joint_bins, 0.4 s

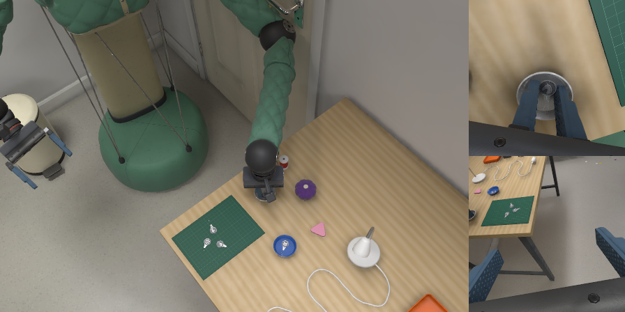R joints 1 36 10 138 -133 74 5, 641 -347 255, 79 33 -51, 37 -93 -3, 110. L joints 49 24 -49 81 -131 101 9, 881 150 22, 1 0 -100, -49 -87 -1, 19. Torso joints 724. Camera 1488 -155 1347, -49 19 -85, 47 88 -8

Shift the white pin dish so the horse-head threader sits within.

128 128 128 128 128 128 128 255 128 128 128 128 128 128 128 54 128
